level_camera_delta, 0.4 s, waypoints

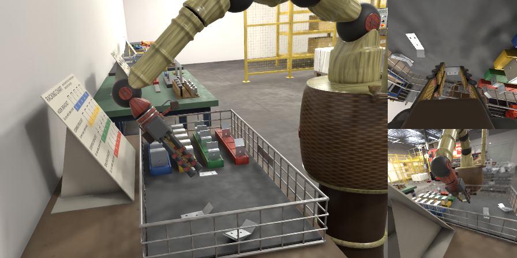R -35 401 877, 59 81 -6, -17 20 97, 39. Base. Camera 500, -2 31 95, 100 6 0

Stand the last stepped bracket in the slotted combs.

R513466575442471506491 B500500500
